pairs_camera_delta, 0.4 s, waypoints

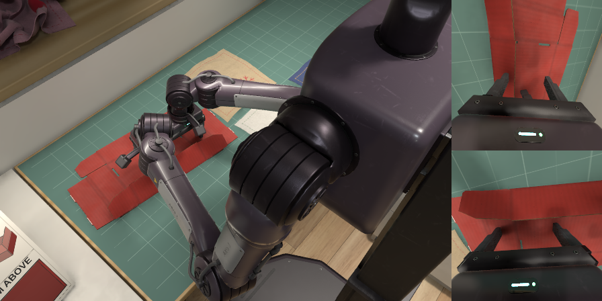R -121 -19 1231, -4 60 80, -75 51 -42, 110. L -207 29 1136, -25 37 89, -61 -78 15, 76. Base. Camera 979, 3 -61 -79

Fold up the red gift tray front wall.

R: position x=+5 y=+20 z=+15 rotation rx=-0.8 ry=+0.0 rz=-0.8 | L: position x=+10 y=+6 z=-17 rotation rx=+0.2 ry=+0.1 rz=+0.0 grip=-1 | base forward=+0 left=+0 turn_left=+0.0
